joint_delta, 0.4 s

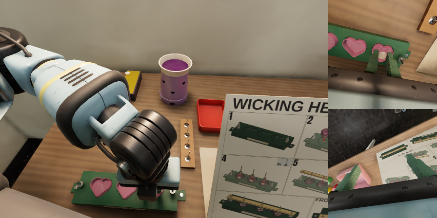R joints 57 119 5 123 130 -100 31, 302 -407 310, 0 0 -100, 0 100 0, 110. L joints 123 27 -98 136 -94 84 121, 316 79 47, 1 0 -100, 21 -98 0, 19. Torso joints 343. Base. Head 16 48. Camera 211 22 451, 64 18 -74, 27 -96 0

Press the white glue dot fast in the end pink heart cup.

L500500500499499500499505 B500500500
